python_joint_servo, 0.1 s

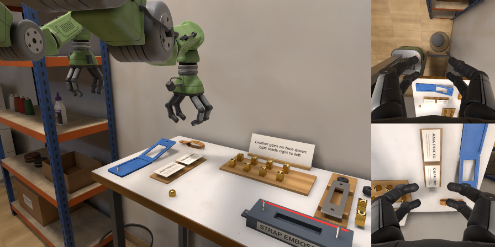R joints -22 -14 71 41 137 123 70, 478 -34 138, 0 0 -100, 0 100 0, 51, tips 18 -34 133, 18 34 133, -18 34 133, -18 -34 133. L joints 31 -33 83 63 119 149 -91, 389 381 216, 0 0 -100, 100 2 0, 59, tips 18 38 147, 18 -37 147, -18 -37 147, -18 38 147. Torso joints 815. Base. Camera -103 -476 336, 76 59 -27, 61 -79 -1
right.servo_j([-0.390, -0.236, 1.241, 0.723, 2.398, 2.145, 1.217])
right.gripper.move(0.051)
right.move_thumb(0.018, -0.034, 0.133)
right.move_index(0.018, 0.034, 0.133)
right.move_middle(-0.018, 0.034, 0.133)
right.move_ring(-0.018, -0.034, 0.133)
left.servo_j([0.537, -0.570, 1.455, 1.091, 2.076, 2.601, -1.583])
left.gripper.move(0.059)
left.move_thumb(0.018, 0.038, 0.147)
left.move_index(0.018, -0.037, 0.147)
left.move_middle(-0.018, -0.037, 0.147)
left.move_ring(-0.018, 0.038, 0.147)
torso.move(0.815)
base.move(0.000, 0.000, 0.000)

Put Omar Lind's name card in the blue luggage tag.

right.servo_j([-0.389, -0.236, 1.244, 0.726, 2.393, 2.154, 1.212])
right.gripper.move(0.052)
left.servo_j([0.536, -0.571, 1.463, 1.088, 2.070, 2.608, -1.588])
left.gripper.move(0.060)
left.move_thumb(0.018, 0.039, 0.146)
left.move_index(0.018, -0.038, 0.147)
left.move_middle(-0.018, -0.038, 0.147)
torso.move(0.805)
